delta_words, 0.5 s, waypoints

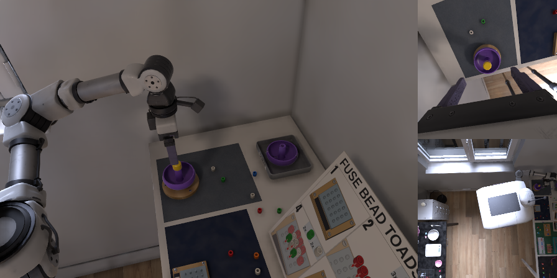R -144 600 623, 0 100 0, 16 0 -99, 100. Base. Camera 764, -5 68 73, 100 8 0

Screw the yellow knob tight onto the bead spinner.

R up 52 near 1 tipaway 0 B500500500
